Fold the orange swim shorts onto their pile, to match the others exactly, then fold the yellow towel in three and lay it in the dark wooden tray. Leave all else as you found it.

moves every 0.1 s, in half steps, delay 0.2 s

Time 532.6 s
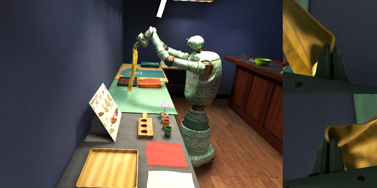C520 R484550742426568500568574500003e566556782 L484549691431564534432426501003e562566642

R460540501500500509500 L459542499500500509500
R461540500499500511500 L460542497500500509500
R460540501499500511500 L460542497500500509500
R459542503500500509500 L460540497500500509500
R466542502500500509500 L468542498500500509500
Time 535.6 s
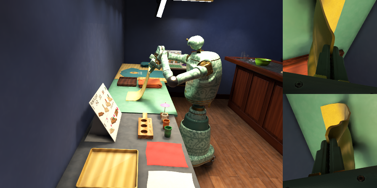C520 R525602743450587500587550500003e575578808 L525602690453582534413450501003e568603618

hold
hold
L502500501501500498500
hold
hold
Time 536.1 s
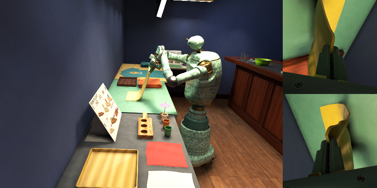C520 R525602743451587500587549500003e574578808 L525602690453582534413450501003e568603618

L501498498
hold
hold
hold
hold
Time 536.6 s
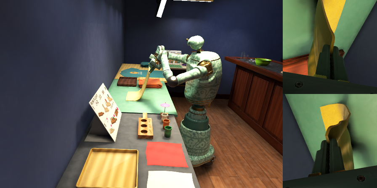C520 R525602743451587500587549500003e574578808 L525602690454582534413451500003e568603618

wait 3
R521516498499500493500 L521516498499500493500
R538532500500500487500 L539532496497498488500
R546538501500500485500 L546538495498498486500
R547538499500500485500 L546536495499500484500
R547538499500500485500 L545538494497500483500
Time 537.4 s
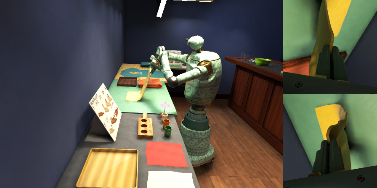C520 R529606743455589500589545500003e575578809 L529606690457584533411454500003e569603616

R544538500501500483500 L544538496497500483500e509512489
R544538500499500482500 L545536494499500484500
R544538500499500484500 L545536494499500484500
R546538501500500485500 L545538494497500483500
R546538501500500485500 L546538495497500483500
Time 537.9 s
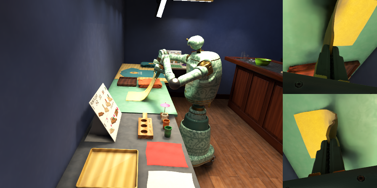C520 R541617743468595500595532500003e577580812 L541616688469589532406467500003e572606611

R546538501501500483500 L546538495499500484500
R548538502501500483500e505520504 L546538495499498484500
R548538502501500483500 L546538495499500484500e514522493
R545538503501500483500 L547538497499500482500
R547540504501500483500 L547540497499500482500
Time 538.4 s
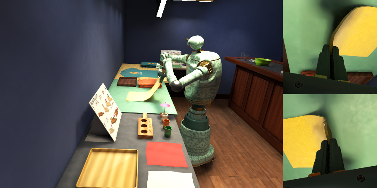C520 R553627743482598499598518501003e579585813 L553627687482593531402481500003e575610608

R547540504501500483500 L546540495497500483500
R547540504501500483500 L546538495497500483500
R544538505500500485500 L544538496499500484500
R537534506501500489500 L537534497e522528495
R529530504 L528530495
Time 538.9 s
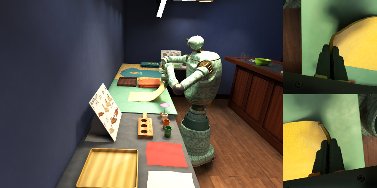C520 R566638743497600499600503501003e581590815 L566637687497595531400496500003e580616606

R523528504 L524528496498500499500
R521526503 L520526496
R514516504 L512516497
L504506495
R501500503502500501500
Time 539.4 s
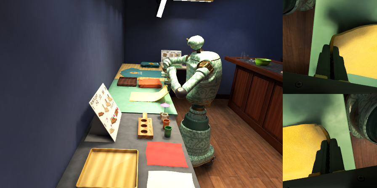C520 R573646743502600499600498501003e583595816 L573645687501595531400501500003e586623605

hold
hold
hold
R477494503502500496500 L477494494493500497500
R454488499502500492500 L455488493491500491500
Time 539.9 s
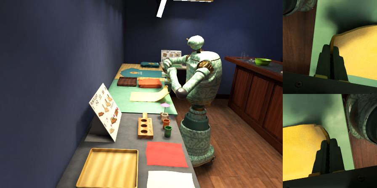C520 R575647743501600499600499501003e584596816 L574647687501595531400501500003e586623604

R444486497502500492500 L446486493489500491500
R444486497502500492500 L444488492489500491500e469472519
R450492499502500492500 L450494495493500492500
R453500503502500492500 L452500495497500492500
R453504503502500492500e487510481 L453504496499500493500
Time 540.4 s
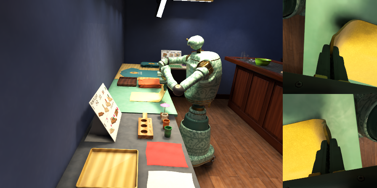C520 R563645742509600499600491501003e580594812 L563644686509597525400509500003e580617608

R453504503502500492500 L453506496497500492500
R453506503502500492500 L453506496498500490500
R454506505501500494500 L453506496500500491500
R456512504502500492500 L457512498500500491500
R459518503502500492500 L460518497497500492500
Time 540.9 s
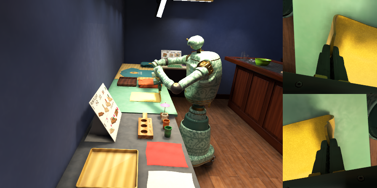C520 R551646742518598499598482501003e576595807 L551646686517595524402518500003e576615612

R459522503502500492500 L460522497497500492500
R459522503502500492500 L460522497498500490500e490506531
R461522504502500490500 L460522497500500491500e491504535
R463522505502500490500 L461524498500500491500e491500533
R465524504502500492500 L467526496497500492500
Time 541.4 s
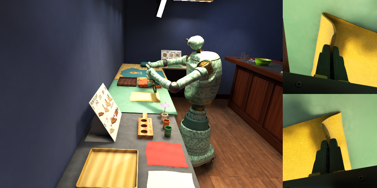C520 R540652742527596499596473500003e572598799 L540651686527593524404527500003e574616619

R472528505501500494500 L473528496497500492500
R473528505501500494500 L473530496498500495500
R474528504502500495500 L473530496498500495500
R474530504502500495500 L476530495499500493500
R474530504502498495500 L477530496499500493500
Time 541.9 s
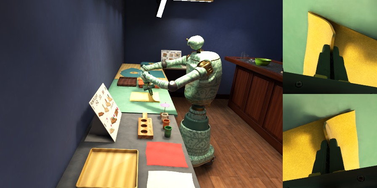C520 R532659742535593499593465500003e568601790 L532659686534591524406535500003e571616629

R480528504502498496500 L482530496498500495500
R487526505502500496500 L486528496497502497500
R489526506502500496500 L488526497497502497500
R489526504502500496500 L489524495
R494516504 L494516495498500499500
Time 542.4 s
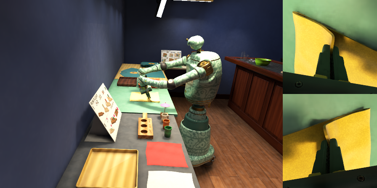C520 R527667742541591499591459500003e566604780 L527667686540589524409541501003e570615638

hold
hold
hold
R498498505502500501510 L498498495499500502510
R496496505501500503515 L498496495498500504515
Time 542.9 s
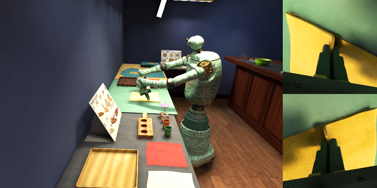C520 R526670742542591499591458500003e566606776 L526670686540588524409541500003e569614642

R497492501500498504500 L498494499
R498492499500498504508 L497496501499502502508
R497494501501500503500 L497494501500502504500
R496494500501500503505 L496492498500500504505
R493484497500500509500 L493484497496500509500
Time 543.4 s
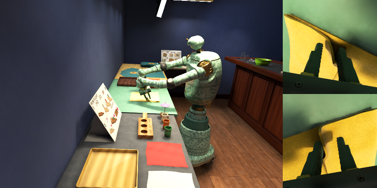C520 R525669742539592500592461501026e566605778 L525669686538589523408539500026e569614641

R486472496500500515505 L487472494491502516505
R485466495500500520500 L485466493487504518500
R485466495500500520504 L484466493487504518504
R485466495499500517500 L482466492487504518500
R483468494499500517500 L483468490490504517500
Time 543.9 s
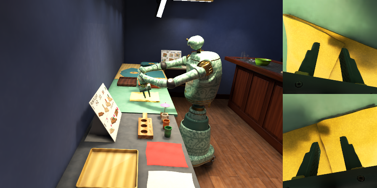C520 R522663741527596500596473501040e566603782 L522663684527595516404528500040e569613638

R480480482501500518500 L481480485490502517500
R477492470501500516504 L477492474491502516504
R475496462500500515500 L473496468491502516500
R475496464500500515500 L473496468491500516500
R474496466500500515500 L474496470491500516500
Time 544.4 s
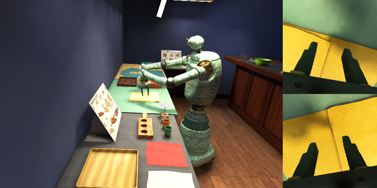C520 R516658736512599500599488500044e566601783 L516658679512599506401512500044e568610634

R476496467500500515500 L478498472492502514500
R486498478 L487498481494502508500
R497498492500500504503 L496498494498500504503
L500498500
hold
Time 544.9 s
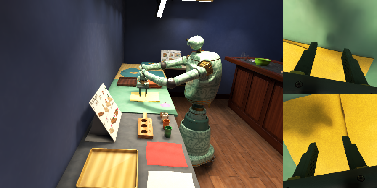C520 R511657729501600500600499500045e564601777 L510657673501600499400501501044e568610631

hold
hold
B501499500
B504497500
B507495499
B511493499
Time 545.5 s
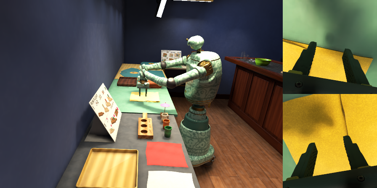C520 R511657729501600500600499500047e564601778 L510657673501600500400501500047e568610631

B514491499
B517489499
B519488499
B520487499
R500500500 B519487499
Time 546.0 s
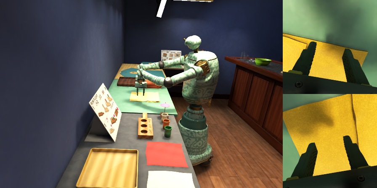C520 R504657734501600500600499500047e558601782 L504657678501600500400501501047e561610635

B519487499
B518488499
B515490499
B513491499
B510493499
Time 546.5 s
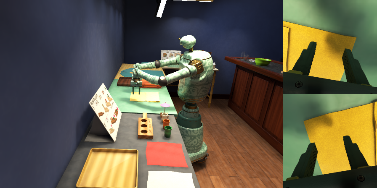C520 R495657740501600500600499500047e548601789 L494657684501600500400501501047e551610642

B505496499
hold
hold
hold
hold
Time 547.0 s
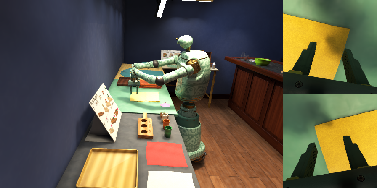C520 R490658744501600500600499499047e544601792 L489657689501600500400501501047e546610646

R496514500 L494514499
R492526498 L489526499
R489532499 L487532499
R489532499 L486532498
R489530499501498503500 L486532498499498502500
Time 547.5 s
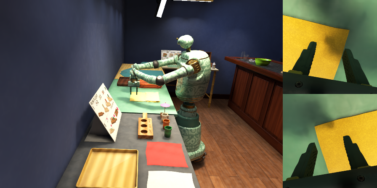C520 R489661744501600500600499499047e544602791 L488660688501600500400501501047e546611647

R489530499 L487530500
R489532499 L487530499
R489532499 L487532500
R489530499 L485532500501500503500
R491528500 L487528499
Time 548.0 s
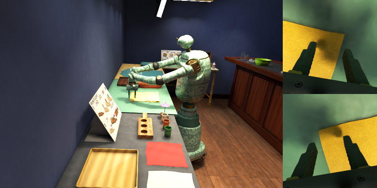C520 R486670744501600500600499500047e544606785 L484669688501600499400501501047e546611653

R496516500 L492516498
R498504499
hold
hold
hold
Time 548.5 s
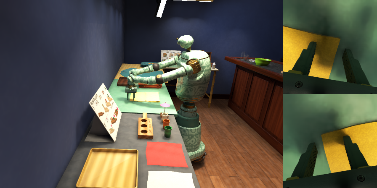C520 R484675744501600500600499500047e545607781 L481674688500600500400500501047e546610658

R500500500
hold
R498502499
hold
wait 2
R500502500
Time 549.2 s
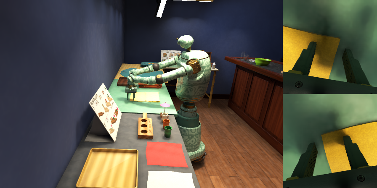C520 R484675744500600500600500500047e545607780 L481674688500600500400500501047e546610658

R500504500
hold
R500504500
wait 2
R502504501499500502494 L503504499500498500493
R504504500499500502488 L504504500500498500488
R506504501 L506502501
R504504500500500500490 L506504501499500502490
R507504499500500500490 L507504499499500502490
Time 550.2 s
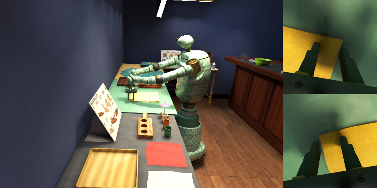C520 R484676744500600500600500500035e545608781 L481674688501600500400501500035e546611657

R507504499500500500497 L507504499500500500497
R508504502 L507504499
R506504501500500500494 L507504499500500500493
R508504502 L509504500
R508506502500500500495 L507504499500500500496
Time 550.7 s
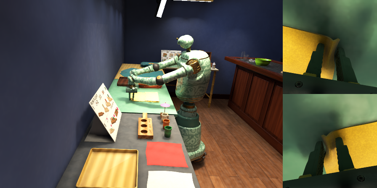C520 R485676744500600500600500500021e545608783 L482674688500600500400500500022e547612655

R509504500 L509504500
R507504499501500498497 L509504500500500500496
R508506502 L510504498
R508504502 L508504497
R508504502 L507504499
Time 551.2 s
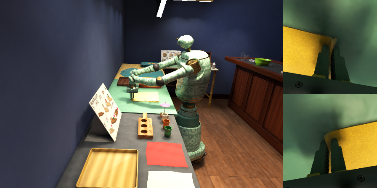C520 R487676744500600500600500500006e546609785 L484674688499600500400499500006e548614653

R509506500 L509504500
L507504499501500498490
R504504500
R502504501500500500500
hold
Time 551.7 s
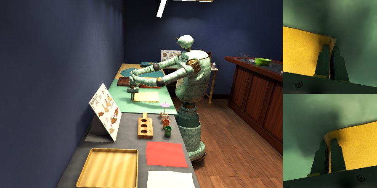C520 R488676744500600500600500500006e546609786 L485674688499600500400499500004e548615651

hold
R509480500502500501500 L509480500499500502500
R513456500501500503500 L513456500498500504500
R515440500500500504500 L514442498500500504500
R518442499500500504500 L515440500500500504500
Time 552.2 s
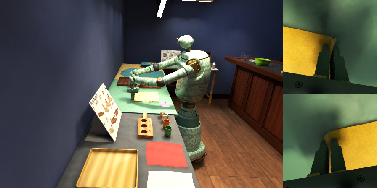C520 R488675744500600500600500500006e546609788 L486674688500600500400500500004e548615650

R522450499499500506500 L522448501499500506500
R530460501499500506500 L529458498499500506500
R535462501501500507500 L536462499499500506500
R536462499500500509500 L538460500500500509500
R536462499498500508500 L536460499500500509500
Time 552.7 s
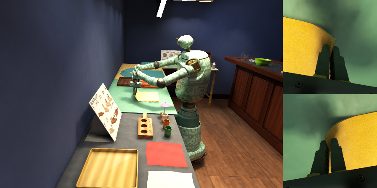C520 R493661744494600500600506500006e547605798 L490660688494600500400494500004e549614641

R538466500499500506500 L536464499500500509500
R542474499500500509500 L539470500499500511500
R545480498501500512500 L547478499499500511500
R547484499501500512500 L551482499499500511500
R547484499499500511500 L548484500499500511500
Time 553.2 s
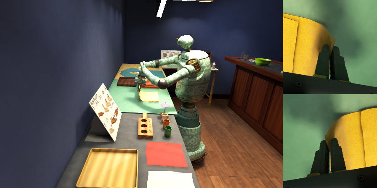C520 R504651744484599500599516500006e549601807 L501650688484599500401484500004e551613631

R547486499499500511500 L547484499499500511500
R548488502499500511500 L547486499499500513500
R547496499500500513500 L548494500500500515500
R547506499502500514500 L548504500500500515500
R547512499501500516500 L547512499500500515500
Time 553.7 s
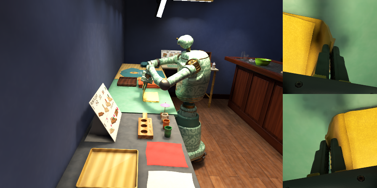C520 R516647744473596499596527500006e552600814 L513646688473596500404473500004e555612623

R544514500501500516500 L545512498501500518500
R544514500501500516500 L545512498501500518500e523526488
R544514500501500516500 L544512500499500517500e520526494
R539520500500500515500 L539518500499500517500
R535526501500500515500 L533524500499500517500
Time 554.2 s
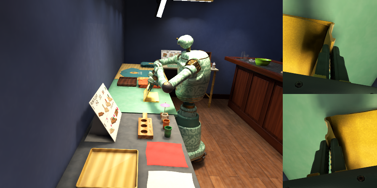C520 R528650744458591500591542500006e554603816 L526649688458591501409458500004e560617618

R533528500501500516500 L531528499499500517500
R531528499501498518500 L531528499501500518500
R531528499501498518500 L531526499500500520500
R530528501501500518500 L530526501500500520500
R528530502501500516500 L526528501499500517500
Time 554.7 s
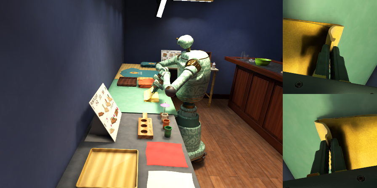C520 R538656744444583500583556500006e558611816 L535655688445583500417445500004e567625617

R523532502501500516500 L524530500500500515500
R520532500501500516500e515528491 L522530499501500516500
R520528500500500515500e507518490 L522530501500500515500
R513518500e502508492 L513518500499500511500
R504506500501500503500
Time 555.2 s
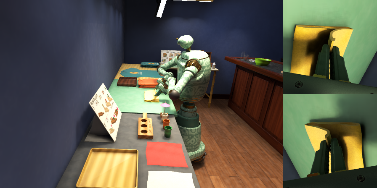C520 R545664744432573500573568500006e563620814 L542663688432573500427432500004e574631616

hold
hold
hold
hold
L498500499
hold
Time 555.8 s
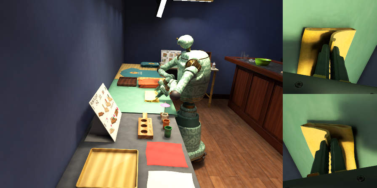C520 R546667744429571500571571500006e563622813 L544666688429570500430429500004e576632616

hold
L500498500
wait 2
L500500500
R502504501 L502504501
R506510501 L504510500
R506510501 L506510501
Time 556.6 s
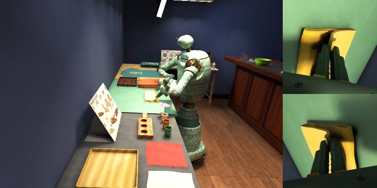C520 R546667744429571500571571500006e563622813 L543666688429570500430429500004e576632616

hold
hold
hold
R503496499499500497503 L500496500499500497510
R503494499500500496510 L500494500500500496512
R500494500500500496500 L500492500500500496500
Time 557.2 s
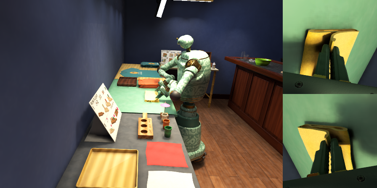C520 R547668744429571500571571500006e564622813 L544667688429571500429429500004e576632616

R500494500500500496508 L500492500500500496508
R500492500 L502494501500500496500
R500490500500500496504 L502492501500500496504
R505486502500500487500 L505486498501500487500
R510478502499500478504 L511478496501500478504
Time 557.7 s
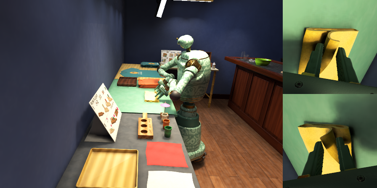C520 R547667744432573500573568500024e563621813 L544666688432574500426432500024e576632616

R512474503499500473500 L512474497499500473500e489494504
R514472504499500473504 L512474497499500473504e483490508
R512472503501502474500 L511474496501500474500e480488506
R511476501500502476500 L511476496500500476500e476484504
R506486501500500485500 L508486497500500485500e482486505
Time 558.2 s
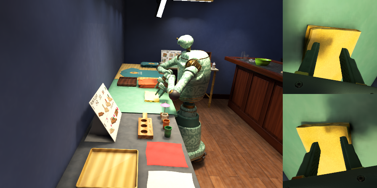C520 R549661745447585499585553500036e561616816 L546660687448585500415448500036e574631617

R504494502 Le495494502
hold
L500498500
hold
hold
